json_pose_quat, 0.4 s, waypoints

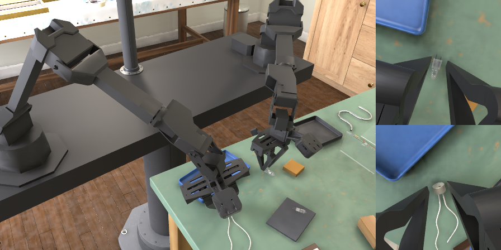R 484 -141 21, 11 29 -95, 31 90 31, 27. L 454 38 19, 1 -10 -99, -10 99 -10, 22. Camera 856 -525 650, -64 48 -60, 60 80 0
{"right": {"position": [0.484, -0.141, 0.021], "rotation": [0.030, 0.164, 0.974, 0.155], "gripper": 0.027}, "left": {"position": [0.454, 0.038, 0.019], "rotation": [0.001, -0.050, 0.997, -0.052], "gripper": 0.022}}

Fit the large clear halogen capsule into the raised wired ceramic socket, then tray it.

{"right": {"position": [0.487, -0.140, 0.018], "rotation": [0.026, 0.160, 0.975, 0.154]}, "left": {"position": [0.455, 0.037, 0.016], "rotation": [0.003, -0.051, 0.997, -0.050]}}
